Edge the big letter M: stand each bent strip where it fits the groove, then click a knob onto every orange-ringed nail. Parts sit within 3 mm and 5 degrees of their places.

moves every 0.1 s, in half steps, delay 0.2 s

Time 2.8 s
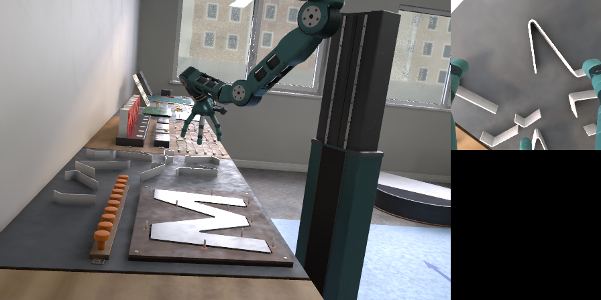C511 R483570674500600500414500449148t500416653i573542653m427542653e520519625

hold
Rt500506500i495497500m505497500
Rt500512500i490494500m510494500
Rt500511500i490494500m510494500
Rt500509500i491495500m509495500
Rt500506500i491495500m509495500
Rt500505500i491495500m509495500
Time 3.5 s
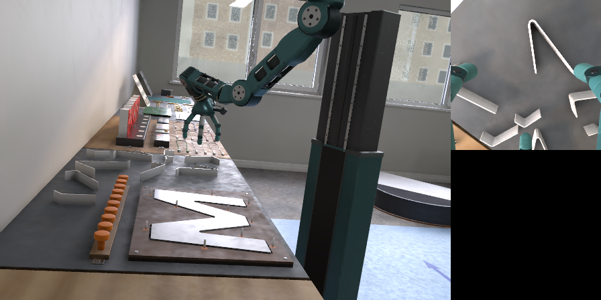C511 R483570674500600500414500449128t500428653i562536653m438536653e520519625

Rt500505500i491495500m509495500
Rt500507500i491495500m509495500
Rt500508500i491495500m509495500
Rt500508500i490494500m510494500
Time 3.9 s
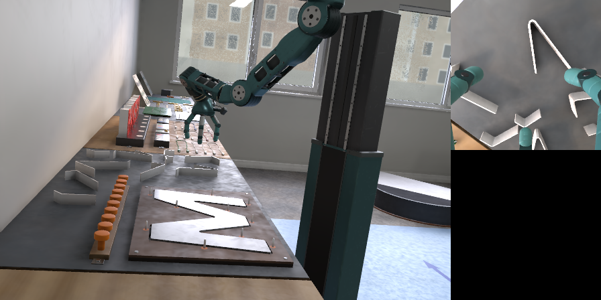C511 R483570674500600500414500449107t500435653i552530653m448530653e520519625

Rt500508500i490494500m510494500
Rt500508500i490494500m510494500
Rt500508500i490494500m510494500
Rt500509500i489494500m511494500
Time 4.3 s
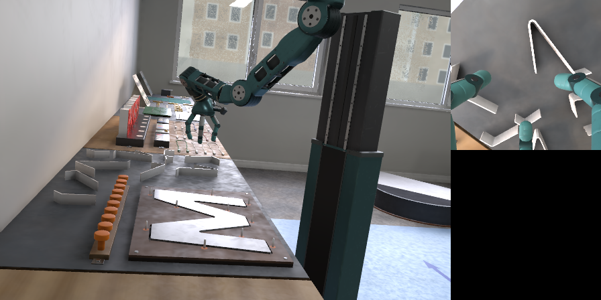C511 R483570674500600500414500449083t500445653i541523653m459523653e520519625

Rt500512500i489494500m511494500
Rt500512500i490494500m510494500
Rt500513500i495497500m505497500
Rt500513499i496498499m504498499
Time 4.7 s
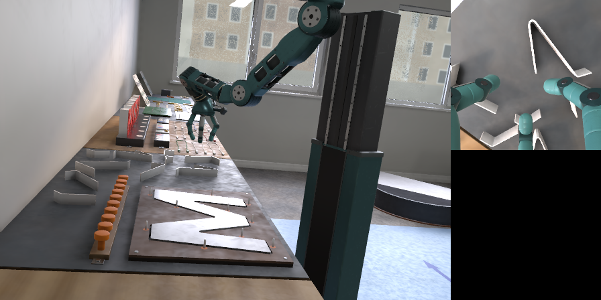C511 R483570674500600500414500449055t500457653i528516653m472516653e520519625

Rt500506498i492495497m508495497
Rt500517493i476486488m524486488
Rt500504500i500500501m500500501
Rt500512496i489493494m511493494
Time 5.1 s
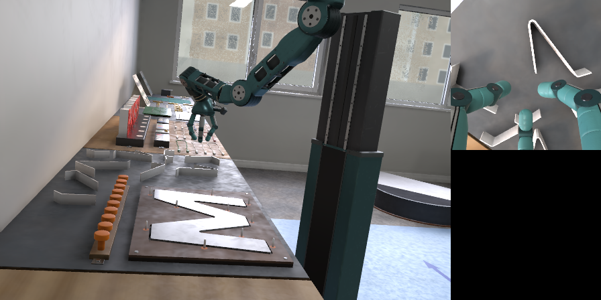C511 R483570674500600500414500449034t500470651i520512651m480512651e520519625

Rt500495504i512507506m488507506
Ri509505503m491505503
hold
hold
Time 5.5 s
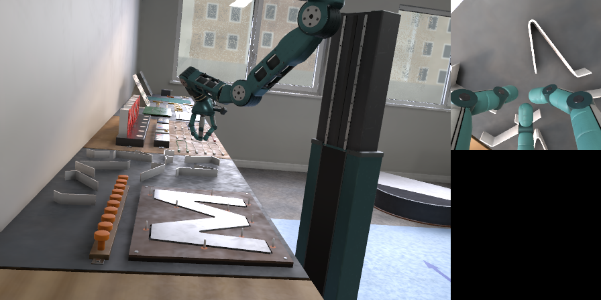C511 R483570674500600500414500449020t500478651i515508650m485508650e520519625

hold
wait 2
B500500496
B501500490
B501500482
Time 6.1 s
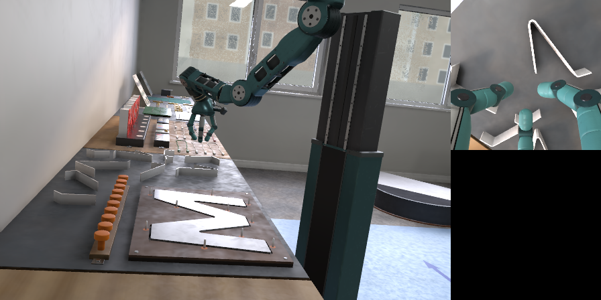C511 R483570674500600500414500449035t500474653i522513652m478513652e520519625

B502500476
B502500469
B503500463
R502500502 B503500457
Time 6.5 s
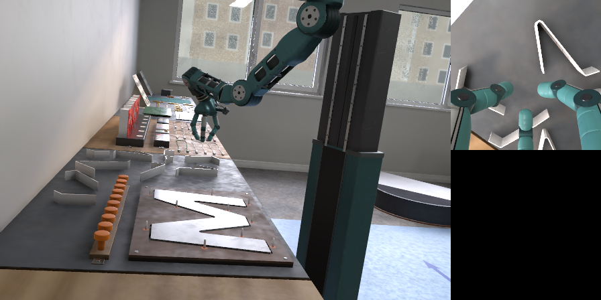C511 R486570678500600500412500453035t500474653i522513652m478513652e521519628

B503500451
B504500445
B504500441
B505500436
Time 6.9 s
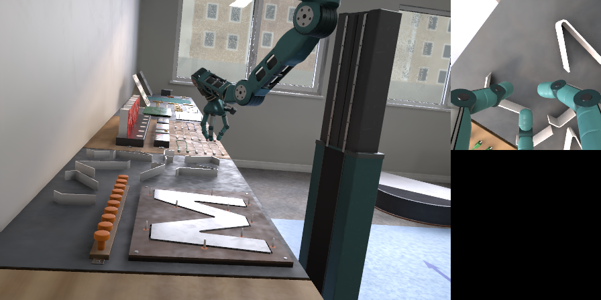C511 R496570690500600500407500464035t500474653i522513652m478513652e524519635

B505500432
R500500500 B505500428
B505500424
B506500421
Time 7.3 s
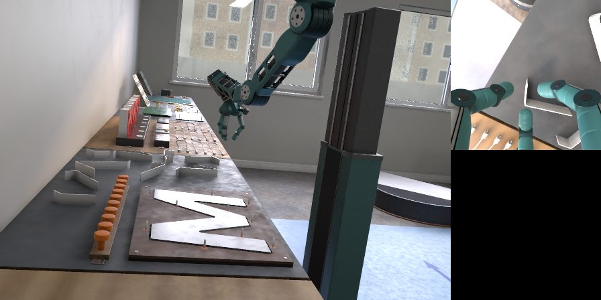C511 R512570704500600500402500482035t500474653i522513652m478513652e530519645

B506500418
R500500500 B506500416
B506499415
B506499414
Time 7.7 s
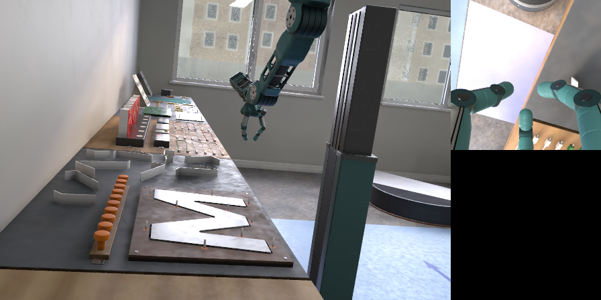C511 R536570717500600500400500506035t500474653i522513652m478513652e540519656

B506499414
R502500500 B506499415
B506499415
B506500417
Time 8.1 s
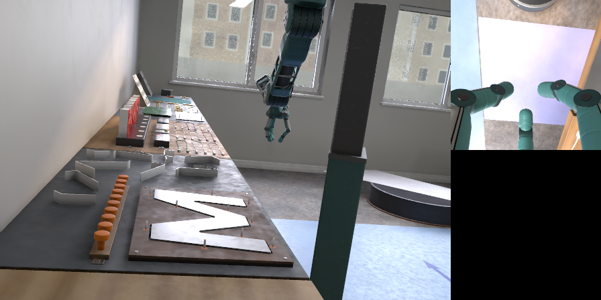C511 R565570724500600500405500531035t500474653i522513652m478513652e553519664

B506500419
B506500421
B506500424
B505500428
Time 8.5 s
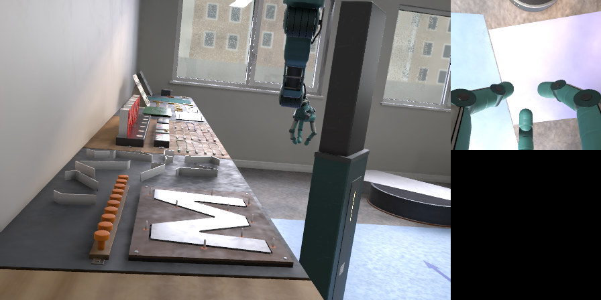C511 R594570724500600500416500554035t500474653i522513652m478513652e567519669

B505500432
B504500436
R498500500 B504500441
B504500446
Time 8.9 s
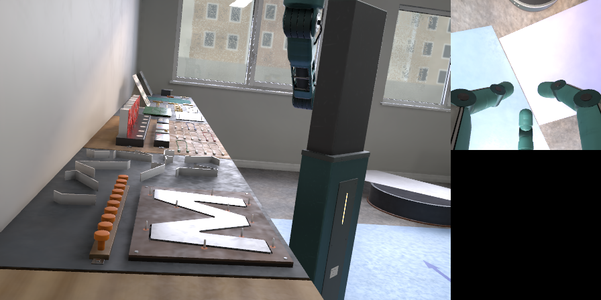C511 R619570718500600500429500571035t500473653i522513652m478513652e580519670

B504500452
B503500458
B503500464
B502500470
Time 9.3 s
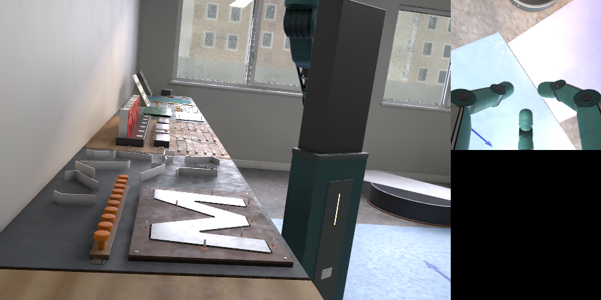C511 R636570710500600500442500581035t500473653i522513652m478513652e590519669

R498498500 B502500477
B501500484
B501500491
R498500500 B500500498
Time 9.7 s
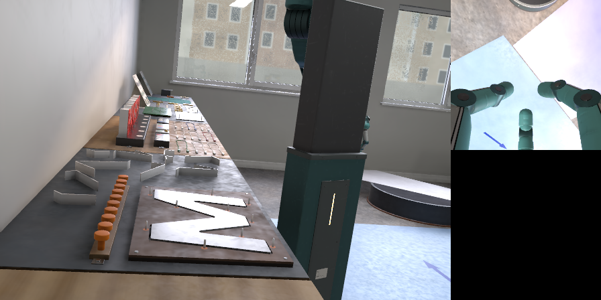C511 R645570704500600500450500586035t500473653i522513652m478513652e596519667

B502500509
B504500522
R498500502 B507500537
B509500549
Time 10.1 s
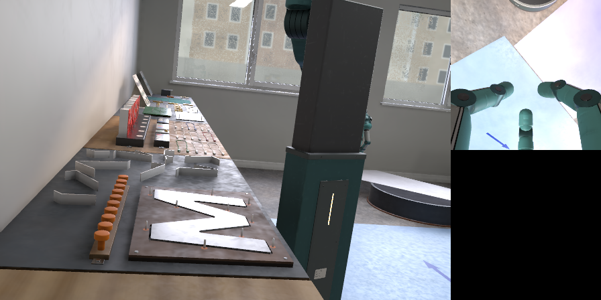C511 R645570704500600500451500587035t500473653i522513652m478513652e596519668

B511501559
R496500502 B513501566
B514501572
B514501575
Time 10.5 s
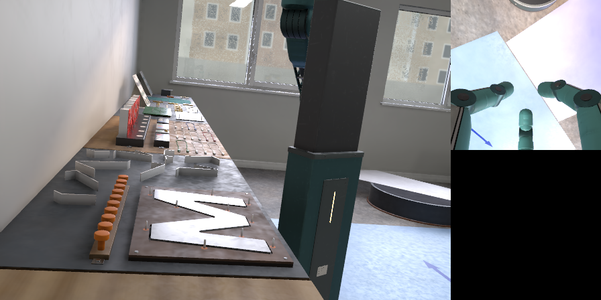C511 R629570717500600500439500579035t500473653i522513652m478513652e585519674

B514501575
B514501573
B513501568
B511501561
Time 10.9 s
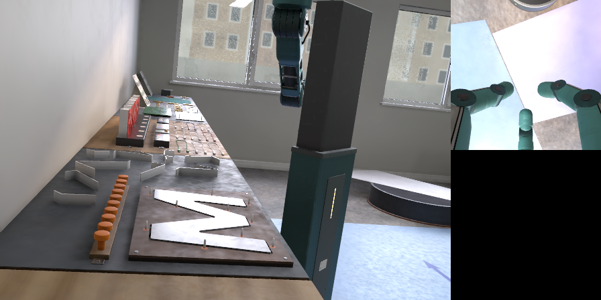C511 R599570732500600500423500564035t500473653i522513652m478513652e566519681

B509501551
B508500539
B505500526
R504500500 B502500513
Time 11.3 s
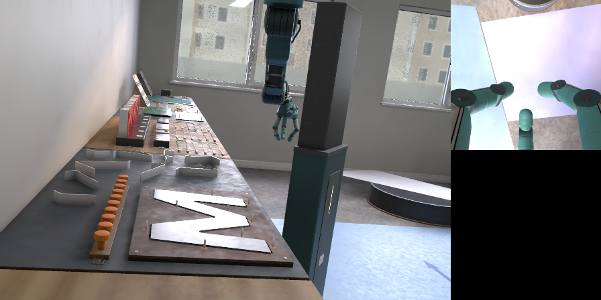C511 R571570739500600500413500548035t500473653i522513652m478513652e549519683

hold
hold
hold
hold
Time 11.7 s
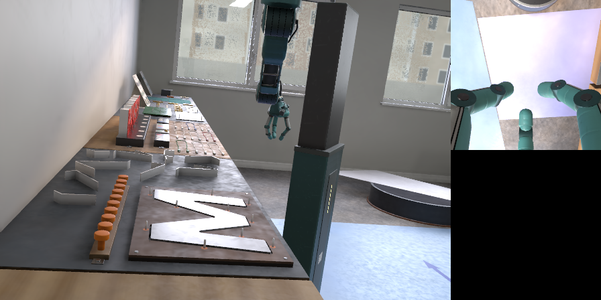C511 R564570740500600500410500544035t500473653i522513652m478513652e544519683

hold
R486502500502496504500
R470502500505490507500
R445504499510480517500
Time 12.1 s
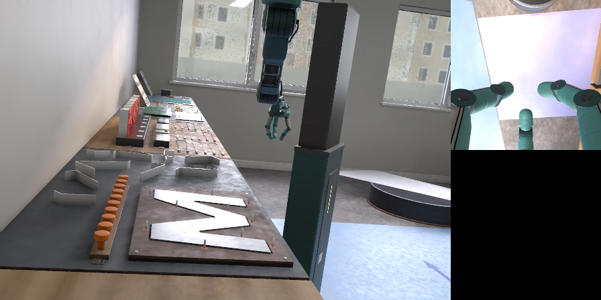C511 R565570740500600500410500544035t500473653i522513652m478513652e544519683

R421508496515470524500
R396510493513462521500
R380512491509458509500
R370512490507456491500
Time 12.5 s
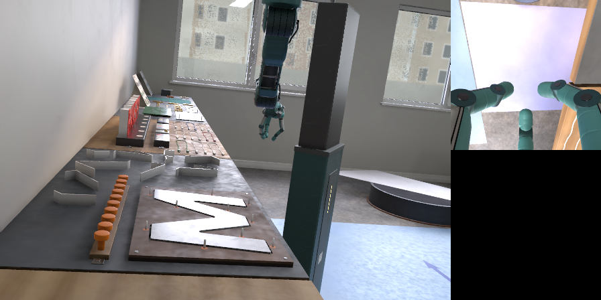C511 R553571740488599506406487531035t500473653i522513652m478513652e542524677

R367512486506456479500
R369512482507456477500
R370512478510456481500
R372512473511456491500
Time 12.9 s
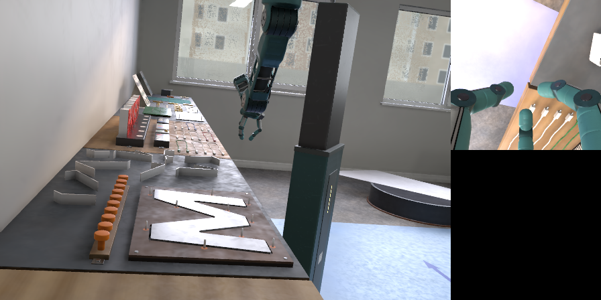C511 R526574738490599507401490498035t500473653i522513652m478513652e529528670

R373512469508458497500
R375512465506458501500
R375510463507456505500
R376512459507456505500
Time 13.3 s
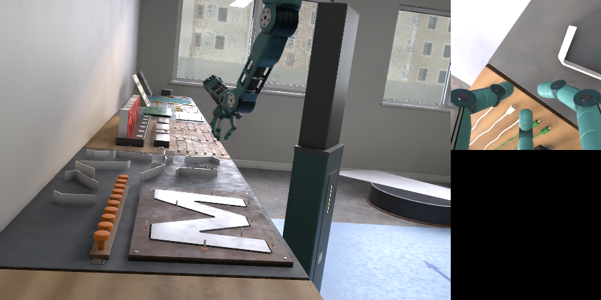C511 R499576733496599512406501466035t500473653i522513652m478513652e517529663

R378512455505456505500
R379512450505456505500
R381510448505458507500
R382510444505458507500
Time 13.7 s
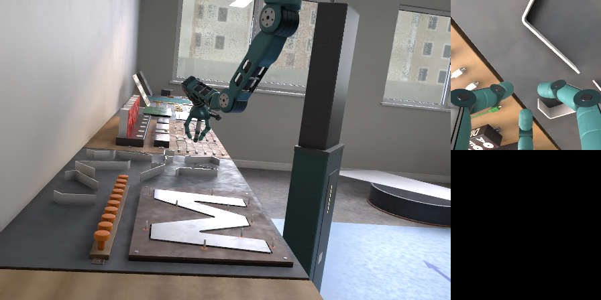C511 R472579724490598514422501438035t500473653i522513652m478513652e509529657

R384512440503456508500
R386512437503456508500
R389510435503458508500
R395510434503458506500
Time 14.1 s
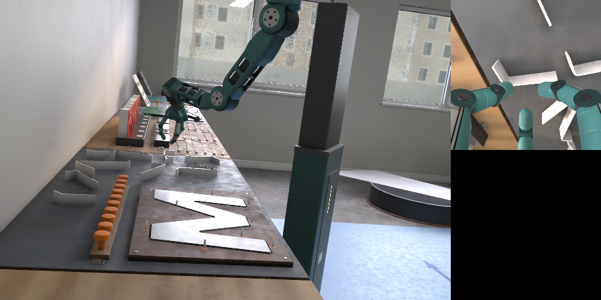C511 R446582712481597512446500416035t500473653i522513652m478513652e501527652

R404512437503462506500
R425518449501470506500
R449524462501478506500
R473526479500488504500
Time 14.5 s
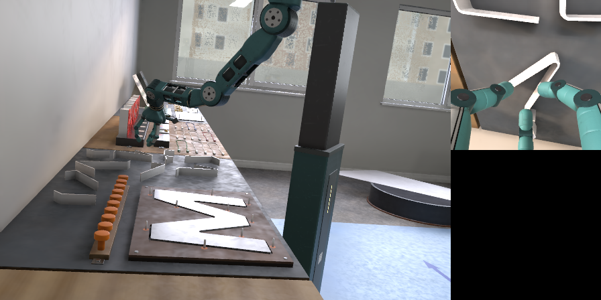C511 R422584698474596508474501403035t500473653i522513652m478513652e492523648

R491524493
R498512500
hold
R500500500
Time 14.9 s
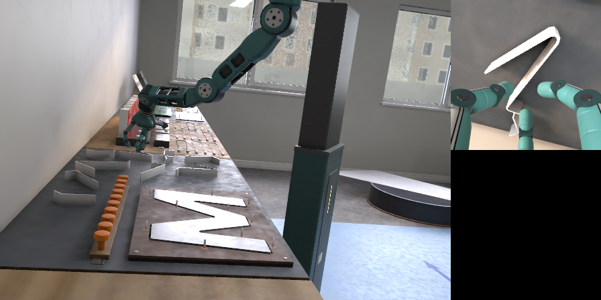C511 R415589692471596505484501401035t500473653i522513652m477513652e488521646

hold
R502502500t500504499i498499500m502499500
R502510500t500506499i496498500m504498500
R502520500498500500500
R500528500t500504500i496498500m504498500
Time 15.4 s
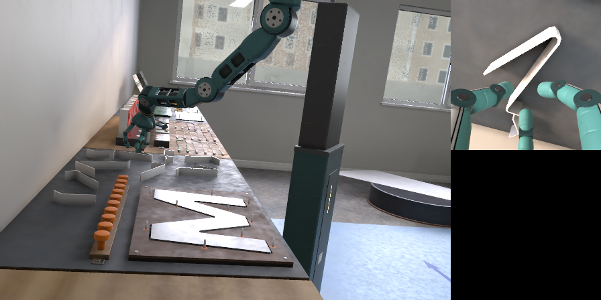C511 R415590692471596505484500401035t500474653i522513652m478513652e488521646

R500534500t500504500i496498500m504498500
R500526500i496498500m504498500
R500514500t500504500i496498500m504498500
Rt500504500i496498500m504498500
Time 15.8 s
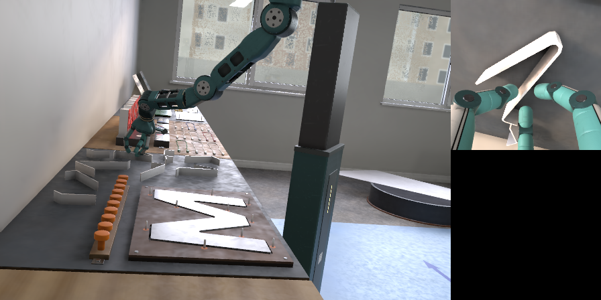C511 R415596692471596504484499401023t500481652i518510652m482510652e486519648

Ri496498500m504498500
Rt500504500i496498500m504498500
Rt500504500i496498500m504498500
Rt500504500i496498500m504498500
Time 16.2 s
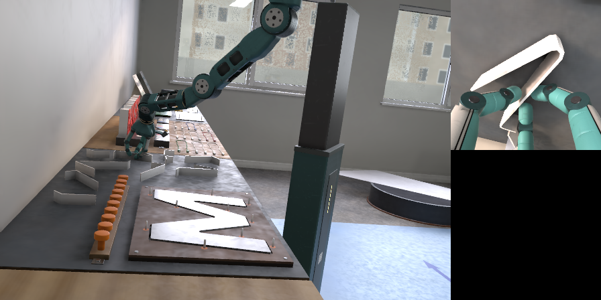C511 R415597692471596504484500401014t500485652i513508652m487508652e486518648

Rt500504500i496498500m504498500
Rt500499500i498499500m505497500
Ri500500499m505497500
Rt500501499i498499499m504498499
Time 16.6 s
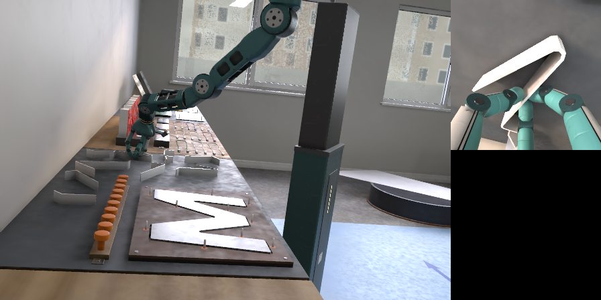C511 R415597692471596504484500401006t500489653i510506653m490506653e486518648

Rt500516492i482490488m517490487
Rt500529482i468481473m531482471
Rt500536473i461478459m538478457
Ri463479461m537478459
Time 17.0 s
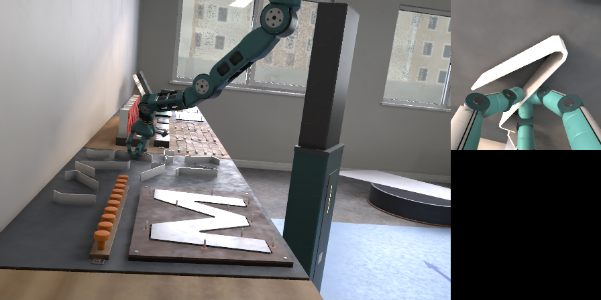C511 R415597692471596504484500401000t500489652i507504651m494503652e486518648

Ri463479461
Rt500534474m537479459
R500492500
R500482500
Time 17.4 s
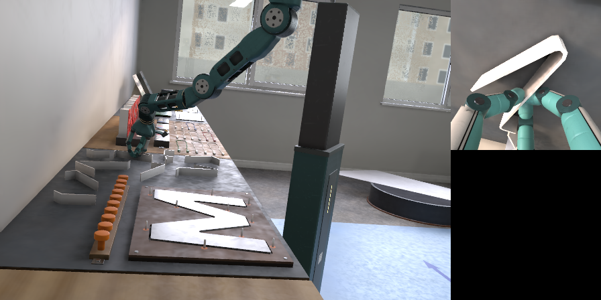C511 R415597692471596504484500401000t500490652i505503650m495503651e486518648

R500468500
R500454500
R500446500
R500450500
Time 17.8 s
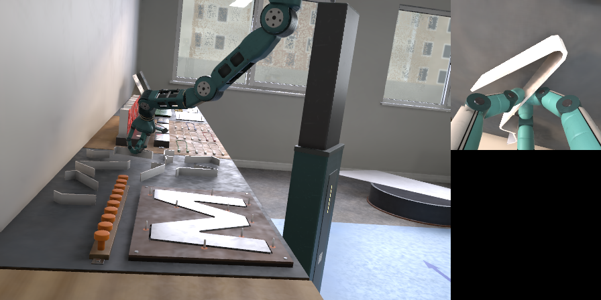C511 R415592692471596504484500401000t500490652i505503650m495503651e487520647

R500460500
R500476500
R500490500
hold
